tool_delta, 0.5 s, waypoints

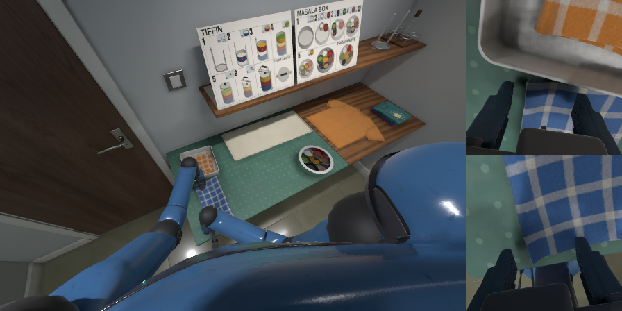R -94 879 161, 0 100 0, 91 1 42, 65. L -200 880 389, 0 100 0, 91 0 41, 65. Base. Camera 911, 0 83 56, 100 0 0

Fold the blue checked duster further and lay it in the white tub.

R522540455501502459505 L476469456500502541505 B500500500
